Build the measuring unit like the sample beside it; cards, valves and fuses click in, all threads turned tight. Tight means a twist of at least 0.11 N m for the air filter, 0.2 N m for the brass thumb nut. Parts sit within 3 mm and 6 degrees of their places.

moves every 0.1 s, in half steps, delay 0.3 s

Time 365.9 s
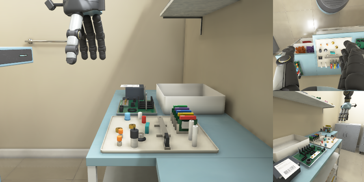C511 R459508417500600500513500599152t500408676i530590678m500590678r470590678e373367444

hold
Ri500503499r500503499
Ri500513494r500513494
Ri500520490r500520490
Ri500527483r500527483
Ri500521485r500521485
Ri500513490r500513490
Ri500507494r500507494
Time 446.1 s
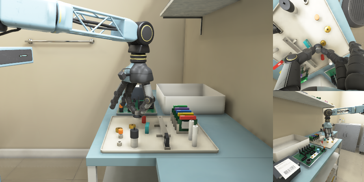C511 R499560459499600501424499565016t500478676i530605672m500517678r470606672e408479388

R489498603502490502500i500499501r500495502e550502548
R489502603502490502500i500497502r500497502e548506548
R488508599502492500500i500498501r500497501e547510551
R489510595500492500500i500502499r500497501e545510551
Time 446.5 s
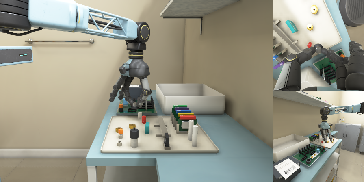C511 R497558482498600500419498559016t500478676i530604672m500517678r470602673e418478397

R490514582500492500500i500501499r500499500e540508548
R493526567502494500500i500501499r500497501e532516542
R496530546502496500500i500501499e521522530
R497534521i500498501
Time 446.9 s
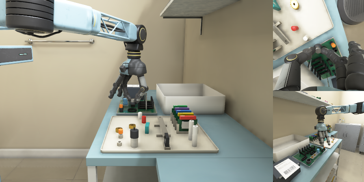C511 R494561505498600500415498553016t500478676i530604673m500517678r470598675e431480410

R497530507
hold
hold
hold
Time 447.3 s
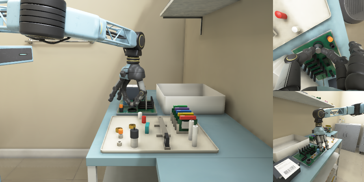C511 R493567511498600501414498552016t500478676i530603673m500517678r470595676e434483414

hold
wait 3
R500504500500498500500
R500506500
R500508500
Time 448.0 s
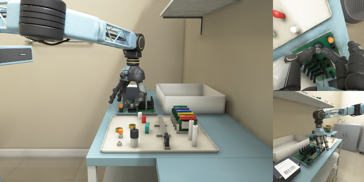C511 R493568511498600501414498552016t500478676i530601674m500517678r470595676e433484414

R500508500498500500500
R500508500
R500508502
R500508500
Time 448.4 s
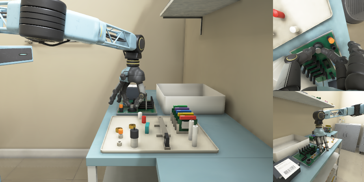C511 R493570511498600500414498551016t500478676i530601674m500517678r470595676e434484415

R500506500
hold
hold
R500500500500502500500t500506498m500491497
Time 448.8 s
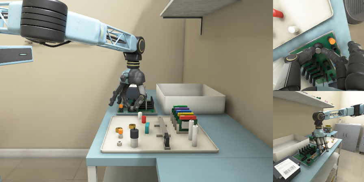C511 R494571511497600500414498551016t500478676i530601674m500517678r470595676e434485415

R500500500500504500500t500501500m500499500
Rt500499500m500501500
R500500500
Rt500499500m500501500
Rt500499500
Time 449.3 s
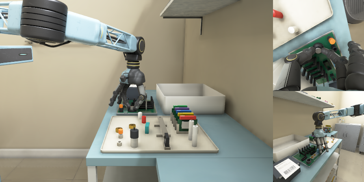C511 R494571511498600500415498552017t500478676i530601674m500518678r470595676e434485415

R500500500500498500500t500495500i500502499m500505500r500502499
R500498500500496500500t500494500i500512492m500508500r500515492
R500492500t500496500i500517488m500508500r500520489
R498484500t500499500i500517488m500506500r500519488
R498474500t500501500i500512491m500501500r500514489
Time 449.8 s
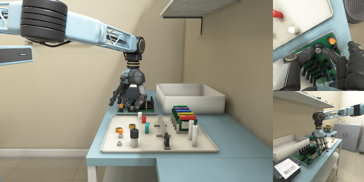C511 R494571511498600500414498551023t500474676i530603673m500521678r470596675e434485415

R500466498i500507494m500498500r500510492e500486498
R499462488e493484489
R498462474i500502498r500503497e484480477
R495466450i500504496r500501499e473484465
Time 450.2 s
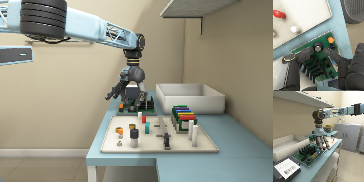C511 R493567511498600500414498551032t500472676i530622659m500527678r470619661e434483415

R492472430500500502500
R490480412
R487486400i500503497e442490435
R488490396e436496435
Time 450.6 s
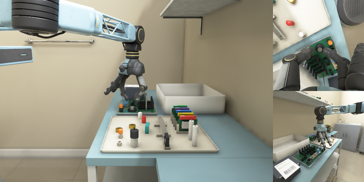C511 R493559504498600500414498551029t500473676i530622660m500525678r470624657e431479410

R488494396500500502500e434496437
R488496396e438494444
R488502394500500502500i500503497e436498447
R488506394e435500451
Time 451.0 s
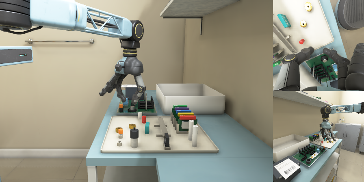C511 R490556482497600501414497551029t500473676i530621660m500525678r470625657e418477397

R488508396e439500457
R488510404500502502500i500503497e442504462
R490514410e450504468
R490518422i500503497
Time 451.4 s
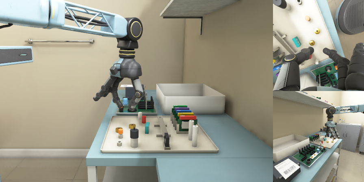C511 R487557460496600502414496551029t500473676i530620661m500525678r470625657e404477385

R493520436i500503497
R496522454500500500500i500503497
R497524470i500503497e485520489
R498516484
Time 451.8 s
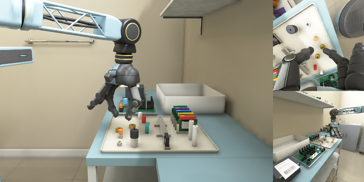C511 R485561440495600502414495551029t500473676i530618663m500525678r470625657e391478377

R499506494i500505496
Ri500506495
Ri500506495
Ri500505496
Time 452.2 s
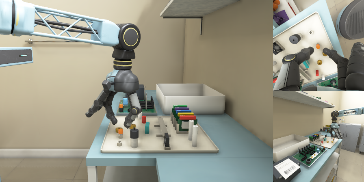C511 R484564435495600503414495551029t500473676i530616665m500525678r470625657e389480376

Ri500505496
Ri500504496
hold
Ri500503497
